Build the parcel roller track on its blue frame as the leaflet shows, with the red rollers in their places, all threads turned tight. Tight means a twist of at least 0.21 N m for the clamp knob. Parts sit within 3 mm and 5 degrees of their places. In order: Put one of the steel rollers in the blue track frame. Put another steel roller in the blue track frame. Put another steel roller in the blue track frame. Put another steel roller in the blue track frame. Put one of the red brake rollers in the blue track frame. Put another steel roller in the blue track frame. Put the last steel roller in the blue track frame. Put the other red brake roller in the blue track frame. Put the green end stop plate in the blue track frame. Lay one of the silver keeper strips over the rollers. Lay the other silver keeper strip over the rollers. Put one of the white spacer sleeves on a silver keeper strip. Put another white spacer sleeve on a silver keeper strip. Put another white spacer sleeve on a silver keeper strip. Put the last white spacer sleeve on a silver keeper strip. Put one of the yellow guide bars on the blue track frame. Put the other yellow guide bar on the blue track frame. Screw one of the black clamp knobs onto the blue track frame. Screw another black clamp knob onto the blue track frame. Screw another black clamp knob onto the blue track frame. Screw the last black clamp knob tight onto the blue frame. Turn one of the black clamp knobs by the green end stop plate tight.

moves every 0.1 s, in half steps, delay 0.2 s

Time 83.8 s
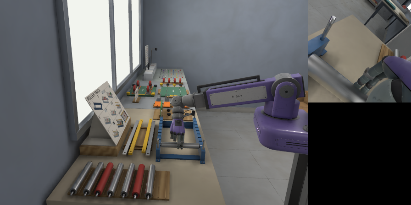C517 R536645528499600500492500400033t515523622i523571623m506572623r492528566l483531558e557588547

R500490500r500501503l500501503
R500472500r499501503l500500502
R494454489501508502500l500501503
R484440468501522502500r500501503
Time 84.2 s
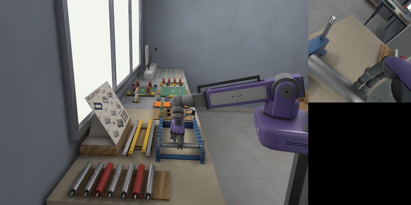C517 R535645528499600500492500400036t515522622i523573623m506573623r492529573l483531565e556588547

R464446445499538503500r500501503l500501502
R439472427500554504500l500501502
R420498417498564505500l500500503
R411508410496570506500l500500503
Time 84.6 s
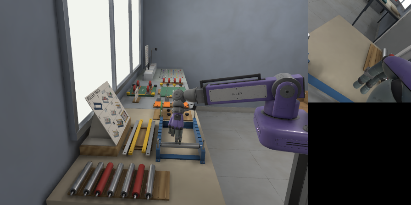C517 R532634522498600501478500402036t515522622i523573623m506573623r492531577l482532567e558579541

R411508405496570506500l500500502
R418506400496570508500
R429508396496570508500
R445508392496570508500
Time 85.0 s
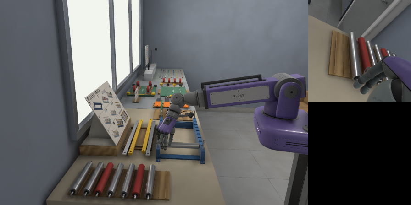C517 R514635505497600501437499422036t515522622i523573623m506573623r491531578l482532570e555580524

R463508394496568508500
R480508396495568508500
R485506403495566508500
R480506411495562508500
